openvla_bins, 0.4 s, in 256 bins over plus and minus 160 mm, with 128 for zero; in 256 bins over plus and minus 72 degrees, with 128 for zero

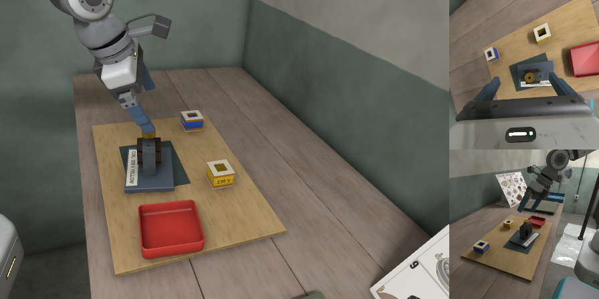R -143 -85 627, 24 59 78, 13 77 -62, 106. Camera 1305, 10 -82 -56

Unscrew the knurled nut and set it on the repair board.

127 135 135 116 132 154 121
